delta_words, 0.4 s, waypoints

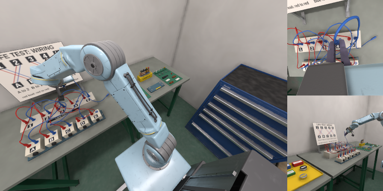R -499 389 435, -43 74 51, 77 0 64, 11. Base. Camera 1497, 0 74 67, 100 0 0

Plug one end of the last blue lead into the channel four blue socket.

R left 11 down 94 away 13 tipaway 1 cw 1 close 11 B500501500
